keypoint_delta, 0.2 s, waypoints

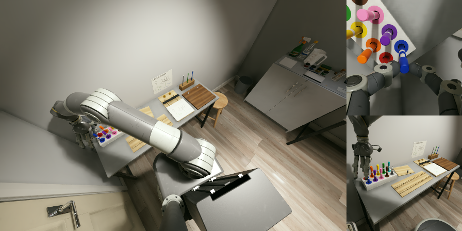R -574 776 327, 0 100 -7, -3 -7 -100, 12, tips 0 -18 175, 30 95 176, 0 17 177, -30 95 176. Base. Camera 1702, 0 85 53, 100 0 0

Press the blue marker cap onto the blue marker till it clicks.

R498517501500499487501500510t500520491i500500499m500468484r500500500 B500500500
